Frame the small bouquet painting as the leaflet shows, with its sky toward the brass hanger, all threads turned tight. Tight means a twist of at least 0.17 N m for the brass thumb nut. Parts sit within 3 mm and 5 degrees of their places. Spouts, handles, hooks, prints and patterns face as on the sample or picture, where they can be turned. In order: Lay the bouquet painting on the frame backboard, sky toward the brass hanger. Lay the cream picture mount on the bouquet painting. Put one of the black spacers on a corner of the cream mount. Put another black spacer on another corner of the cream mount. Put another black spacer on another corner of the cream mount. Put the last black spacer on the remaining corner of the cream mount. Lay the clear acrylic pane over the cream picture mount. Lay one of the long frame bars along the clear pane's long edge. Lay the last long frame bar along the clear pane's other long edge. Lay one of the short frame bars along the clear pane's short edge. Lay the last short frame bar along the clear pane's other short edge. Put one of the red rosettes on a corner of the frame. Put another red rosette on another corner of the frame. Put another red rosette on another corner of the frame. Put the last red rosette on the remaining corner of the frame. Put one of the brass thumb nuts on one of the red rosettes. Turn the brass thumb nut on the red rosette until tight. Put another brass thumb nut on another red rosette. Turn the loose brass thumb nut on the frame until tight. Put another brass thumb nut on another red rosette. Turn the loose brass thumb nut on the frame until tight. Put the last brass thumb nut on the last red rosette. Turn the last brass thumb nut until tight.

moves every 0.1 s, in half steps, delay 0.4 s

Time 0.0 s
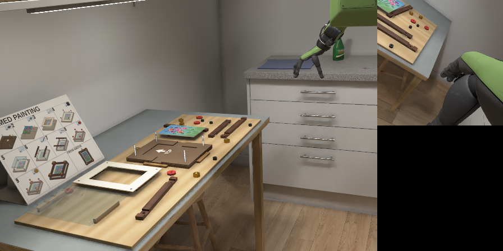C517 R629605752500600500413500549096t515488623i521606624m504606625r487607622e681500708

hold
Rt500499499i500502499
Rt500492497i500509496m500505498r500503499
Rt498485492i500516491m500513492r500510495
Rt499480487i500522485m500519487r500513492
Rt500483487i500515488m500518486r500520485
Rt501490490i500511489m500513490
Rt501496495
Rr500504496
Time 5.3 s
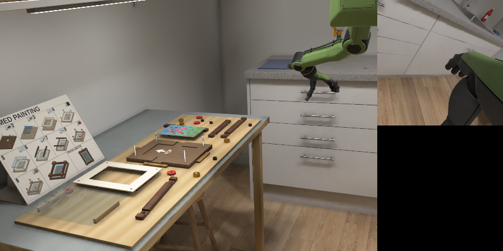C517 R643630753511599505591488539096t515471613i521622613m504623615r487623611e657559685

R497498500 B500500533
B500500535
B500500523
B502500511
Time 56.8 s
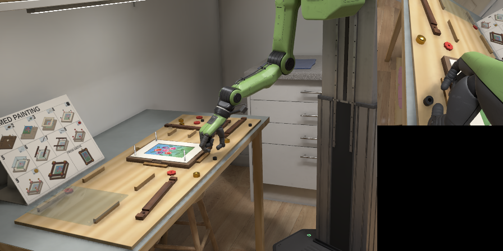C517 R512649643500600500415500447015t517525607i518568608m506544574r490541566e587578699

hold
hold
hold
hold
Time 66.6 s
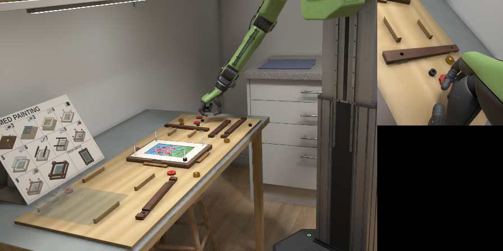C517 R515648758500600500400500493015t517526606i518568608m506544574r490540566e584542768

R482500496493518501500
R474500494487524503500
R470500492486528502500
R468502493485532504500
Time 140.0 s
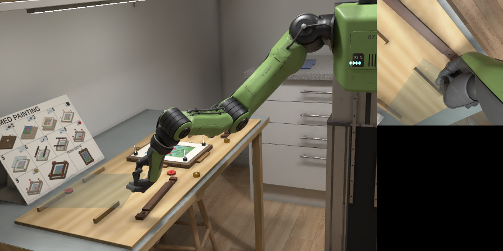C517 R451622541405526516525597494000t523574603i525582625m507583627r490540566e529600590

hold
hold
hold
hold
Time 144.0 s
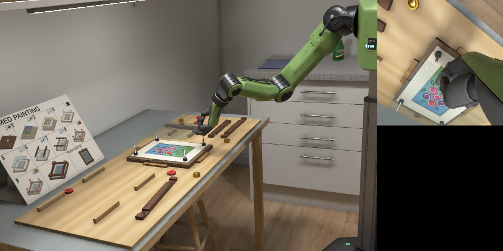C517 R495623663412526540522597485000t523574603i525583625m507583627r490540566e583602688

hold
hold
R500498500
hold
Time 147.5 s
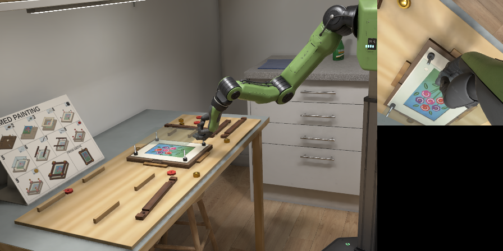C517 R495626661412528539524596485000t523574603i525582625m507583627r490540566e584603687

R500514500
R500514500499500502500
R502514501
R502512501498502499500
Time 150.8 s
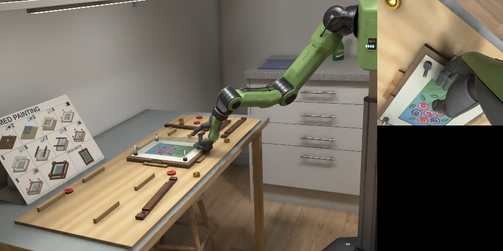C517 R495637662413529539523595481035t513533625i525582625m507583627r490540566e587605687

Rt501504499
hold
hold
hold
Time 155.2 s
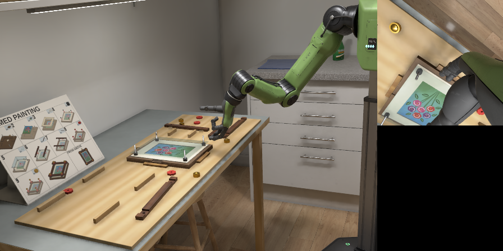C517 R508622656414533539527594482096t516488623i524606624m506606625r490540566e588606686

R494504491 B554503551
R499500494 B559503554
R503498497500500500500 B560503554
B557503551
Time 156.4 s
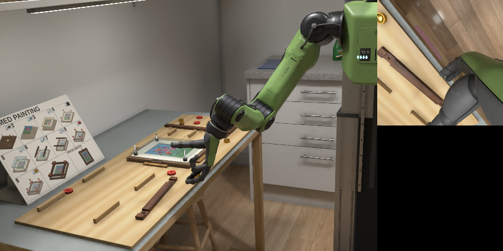C517 R485623560406533509532594491096t515487623i524606624m506606625r490540566e551606615

hold
hold
hold
R498500501496508501500t500508501i500494501m500494500 B500500500
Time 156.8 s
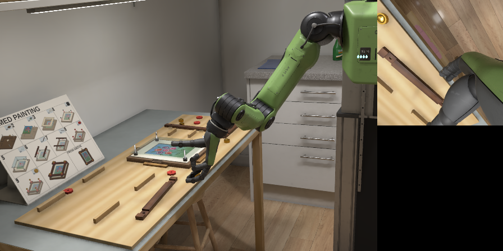C517 R486622561406533509532594491096t515487623i524606624m506606625r490540566e552607616

R494502502490516500500t500514501i500488501m500488500
R491502502486524501500t500515501i500487501m500488500
R490504503483530501500i500488500m500488500
R491504505480532501500t500506501i500488500m500488500
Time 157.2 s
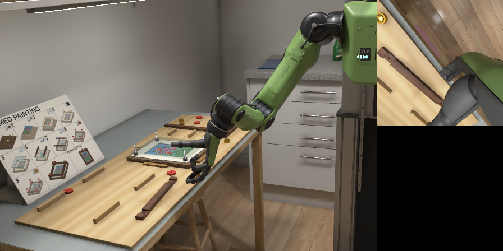C517 R485622561406533511532594489096t515488623i524605625m506605625r490540566e551606615

R493502503480532501500t500505499i500489500m500488500
R491502502480532501500t500501498i500489500m500488500
R491504502481530502500t500507499i500489500m500488500
R491504502481530502500t500509500i500495500m500495500
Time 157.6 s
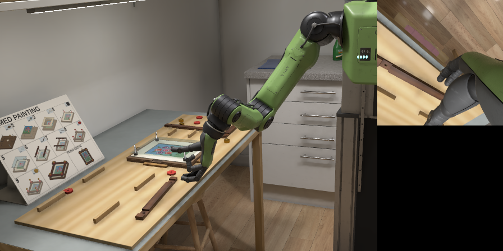C517 R483623563410534526527592471069t515505627i524588626m506589625r490540566e550605614

R491504502481532502500t500510500i500496500m500495500
R491504502481532502500t500500499m500499500
R494504502481532502500t500508499i499493499m500493499r500500499
R494504502481532502500t500502500i500499500m500499500r500500501
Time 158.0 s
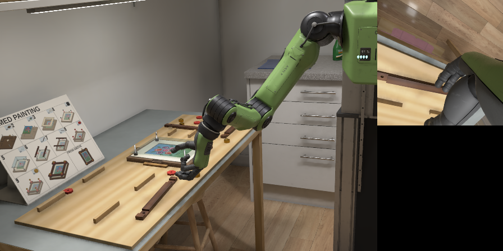C517 R482624564417538541517587453049t515511625i524575626m506575625r490540566e549604612

R491502502481530502500t500505500
R491502502481530502500t500508499i500498499m500498499r499500500
R491504502481532502500t500502500i500501500m500501500r499500500
R491504502481532502500r500500499
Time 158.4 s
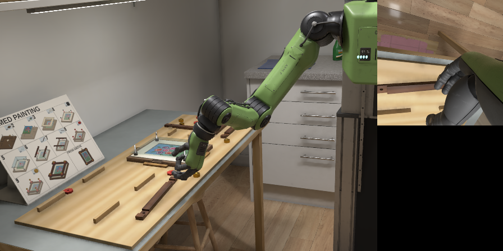C517 R481625565428544554503579439038t515518624i523571625m506571625r490540565e547603611

R491502502483532504500r501500500
R491502502483530504500
R491504502483530504500
R491504502481532505500
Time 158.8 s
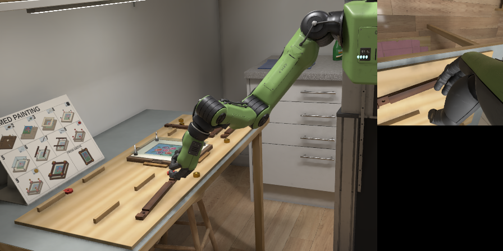C517 R479626566442551563485570430036t515522624i524572625m506572625r489540566e546601610

R491502502481532505500
R491502502481532505500
R491502502483532504500
R491504502483530504500
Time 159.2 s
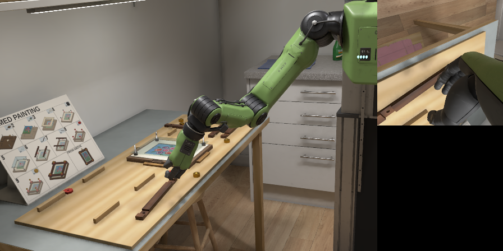C517 R478627567456559568466559427038t515520624i524573625m506573625r490540566e544600609

R491504502481530505500
R491504502481532505500
R491502502481532505500
R491502502482530507500
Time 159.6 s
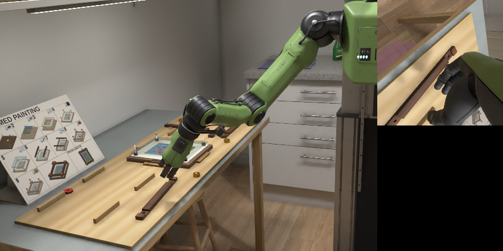C517 R476628567470567568447548430038t515520624i524573625m506573625r490540566e543598609

R490502503482530507500
R490502503482532507500
R490502503482532507500
R491504502482532507500
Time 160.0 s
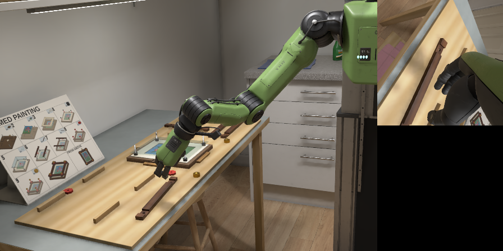C517 R475629567483575563430536438038t515520624i524573625m506573625r490540566e541597609

R491504502482532507500
R490502503482530507500
R490502503481530508500
R490504503481532508500
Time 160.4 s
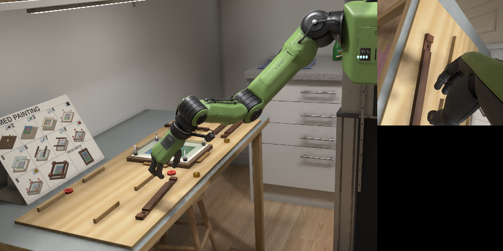C517 R473631568494583555415525453038t515520624i524573625m506573625r490540566e540596610

R491504505482532507500
R490502503482530507500
R490502503482530507500
R491504505481530508500
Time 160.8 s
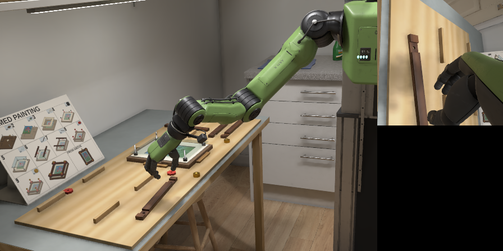C517 R471632568501590543405514472038t515520624i524573625m506573625r490540566e540595611

R491504505481530508500
R489504506481530508500
R488502504481532508500
R489504506481532508500
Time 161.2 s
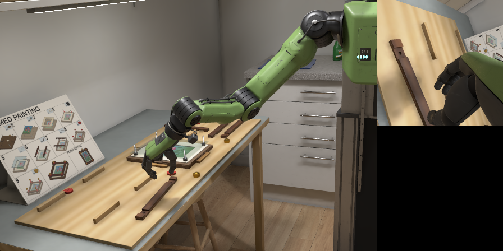C517 R469632568504595530400507493038t515520624i524573625m506573625r490540566e539595612

R489506506483530508500
R489514506483528508500
R489524506483524508500
R494538505487516506500
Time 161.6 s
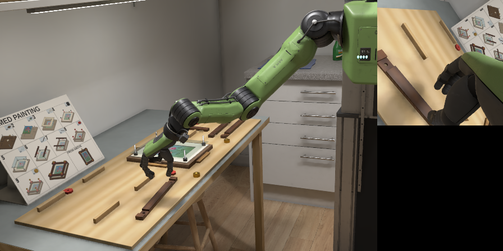C517 R466634568504599515401501516038t515520624i524573625m506573625r490540566e538594613

R498544504491506502500
R498530501496502501500
hold
hold
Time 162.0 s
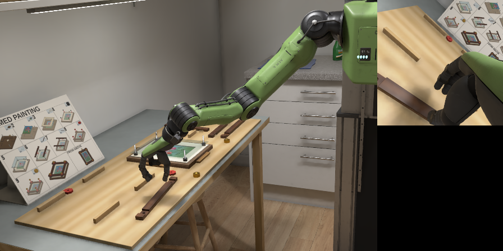C517 R464639569501600503406500533038t515520624i524573625m506573625r490540566e539595614

hold
R501520502500498500500
R501540502497496500500
R501546502497496500500
R500536500
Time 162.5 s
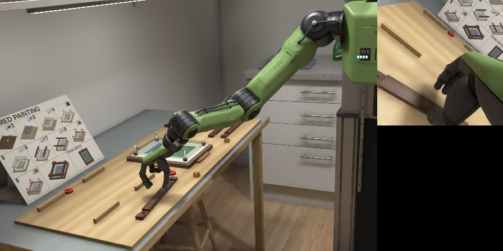C517 R464643569500600501406500534038t515520624i524573625m506573625r490540566e540596614

R500518500498498501500
R500504500
R500504500500500500500
hold
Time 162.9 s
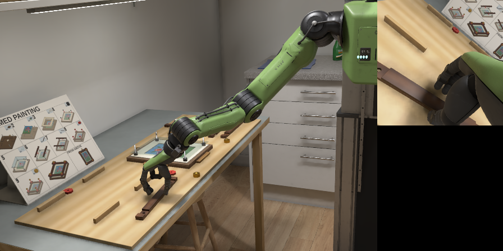C517 R464650570501600499405501532038t515520624i524573625m506573625r490540566e542598614

Ri500501500
Rt500504500i500496500m500497500
Rt500505500m500496500
Ri500495500
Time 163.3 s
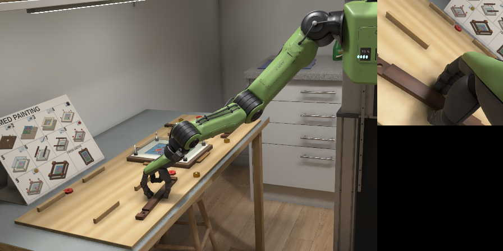C517 R464651570500600498405500531037t515520624i524573625m506573625r490540566e542598614

Rt500504500i500495500m500496500
Rt500504500i500495500m500496500
Rt500504500i500494500m500496500
Rt500504500i500494500m500496500
Rt500504500i500493499m500496500
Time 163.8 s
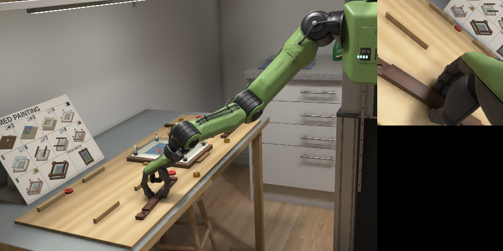C517 R464651570500600498405500531030t515524624i524569626m506568625r490540566e542598614

Rt500499500i500493499m500501500
Rt500501500i500498500m501500500
Rt500507498i499496499m500498499r500500499
Rt501514496i499494498m500494498r500500497
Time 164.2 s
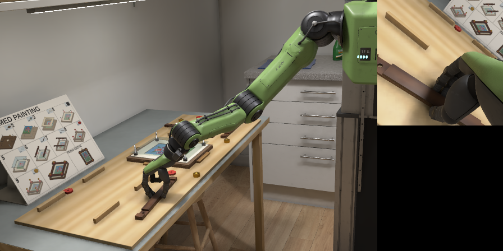C517 R463651570500600498405500531022t515528625i524565626m506564625r490540566e542598614

Rt501516496i498492498m499493498
Rr500500497
R503500500r500500497
R503484500502502499500i499491497m500493497
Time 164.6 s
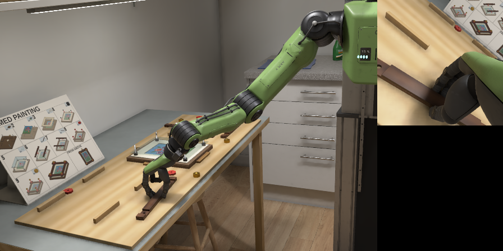C517 R463651570500600498405500531020t515529624i524564626m506564625r490540565e542598614

R501462502503504500500r500500497
R499440498504506502500
R500432497504506502500t502514496i499493498r500501497
R502438499503506500500
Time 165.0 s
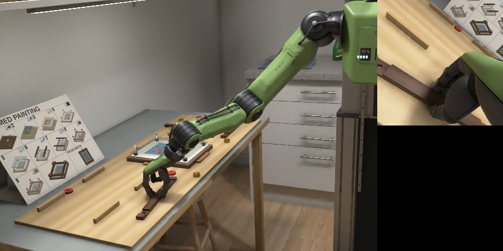C517 R464650570500600499405500532019t515530624i523564626m506564625r490540561e542598614

R501454502503504500500
R501476502m500494498r499501498
hold
hold
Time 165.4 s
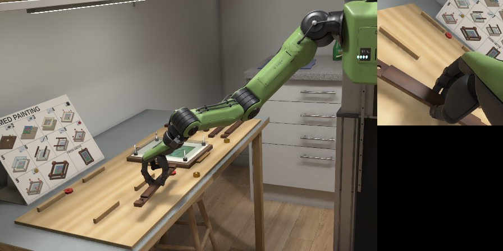C517 R464637570499600501407499536019t515529624i524563626m506563625r490541558e539595615

hold
hold
R500496500
R500486500e499488498
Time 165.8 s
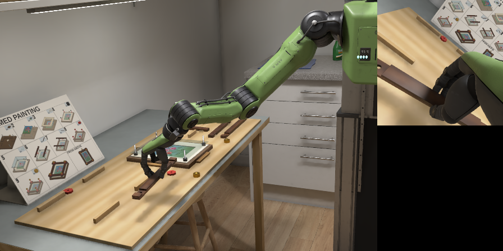C517 R464634570499600502407498536019t515529624i524563626m507564625r489542556e538594615

R500474500e499472498
R502462499e500460500
R503452500e500456500
R501442502e497452500
R500446500e497452500
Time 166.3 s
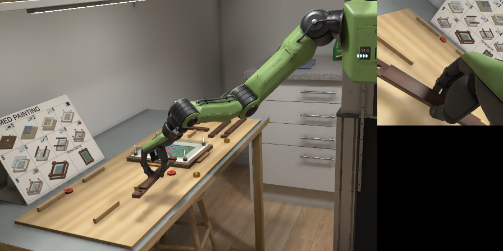C517 R464631570499600502407498536019t515529624i524563626m507564625r489542556e538591615

R500452500e499454498
R500452500e500456500
R501454502e500456500
R501454502e500456500
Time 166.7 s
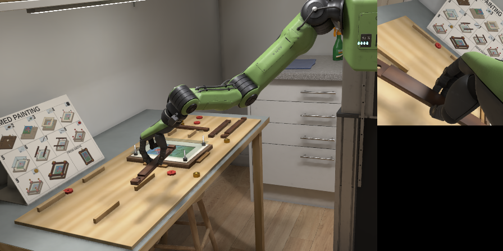C517 R464620570499600502407498536019t515529624i524563626m507564625r489542556e538581615

R500456500e500456500
R500454500e499456498
R502454499e500456500
R500454500e500456500
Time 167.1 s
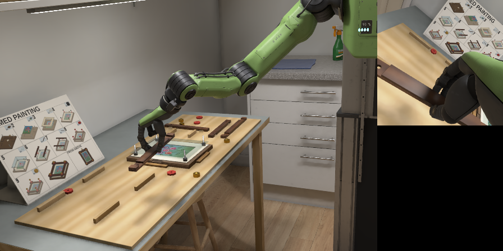C517 R464610570499600502407498537019t515529624i524563626m507564625r489542556e538571615

R501462502e502458499
R501474502e503466500
hold
R500498500
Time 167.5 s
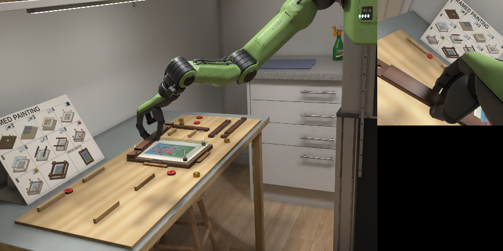C517 R464600570499600502407498536019t515529624i524563626m507564625r489542556e538561615

hold
hold
R502496499
hold
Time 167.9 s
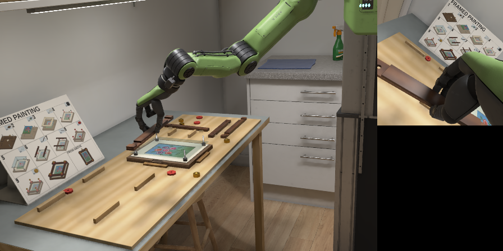C517 R464597570499600502407498536019t515529624i524563626m507564625r489542556e538557615

B504500494
B513500483
B524499468
R495502497500502500500 B534499454
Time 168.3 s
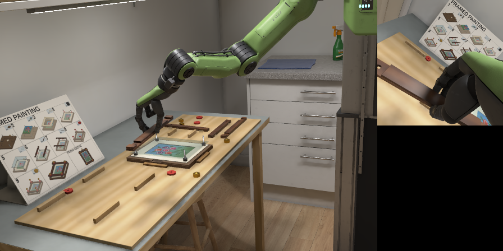C517 R464597570499600502407498536019t515529624i524563626m507564625r489542556e538557615

R493504498 B542498443
B548497434
B552496428
R500500503t503514496m499493497r500501500 B554496427
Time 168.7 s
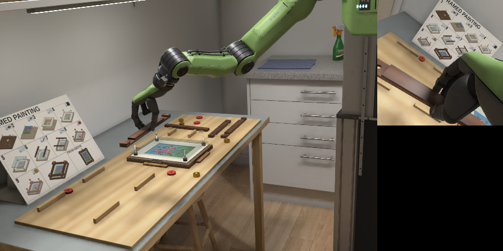C517 R456597578499600502411498545019t515529624i524563626m507564625r489542556e534557616

B554496429
B552497432
B547497438
B540498446
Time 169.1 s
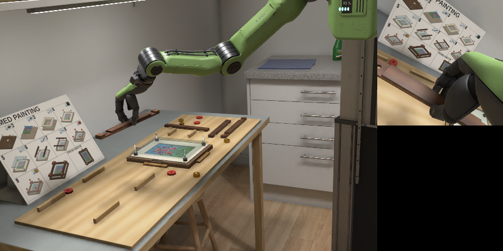C517 R440597601499600502422498563019t515529624i524563626m506564625r489542556e525557622

R504496502 B532498457
B522499471
R504496500 B511499486
R503496497
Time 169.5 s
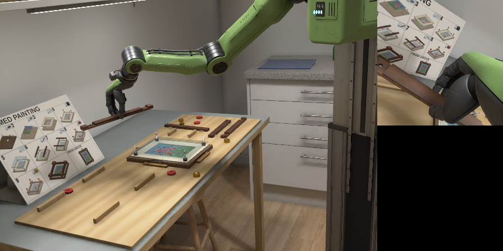C517 R430597624500600502436498576019t516529624i524563626m506563625r489543556e517557628

R505496498
Rt500515496m500494498
hold
hold
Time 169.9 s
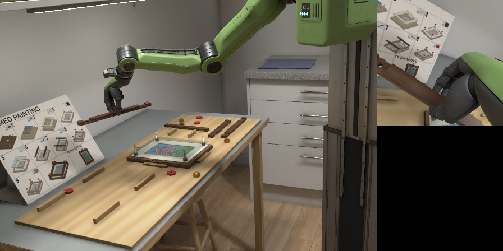C517 R427597630500600502440498580019t516529624i524563626m506563625r489543556e515557630

hold
hold
R504500501500502500500 B500500500
R509510503498510499500
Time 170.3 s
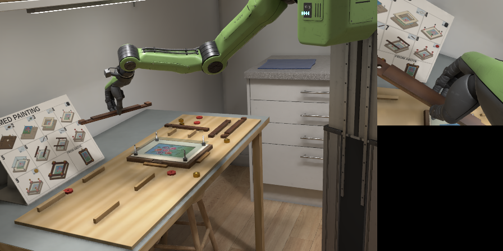C517 R428597630500600502440498580019t515529624i524563626m506564625r489543556e515557630

R514522507496518499500
R522534510494526498500
R529540513494534498500
R533542514494538498500
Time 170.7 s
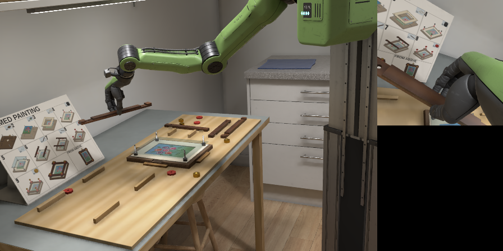C517 R429598631500600501442499582019t515529624i524563626m506564625r489543556e515557630

R535540515496538499500
R537540516498538499500
R537538516498538499500
R537536516501538498500
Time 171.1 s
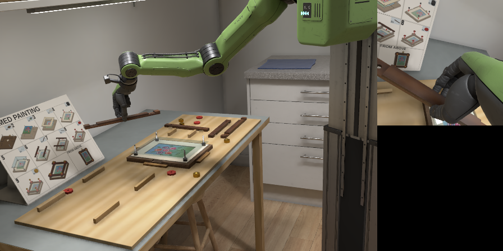C517 R434606633501600496463504593019t515529624i524563626m506564625r489543556e516559629

R539536516503538499500
R541534517503536499500
R542532518504536499500
R543532516506538500500
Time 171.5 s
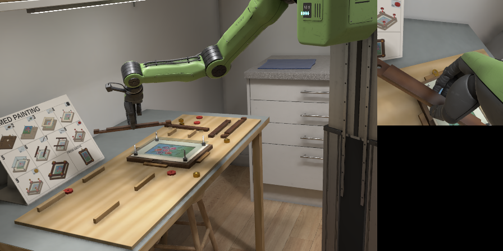C517 R442615636500600495491505599019t515529624i524563626m506564625r489543556e518561628

R545532517507538498500
R543530516509534499500
R541532515509532499500
R534536512506526500500
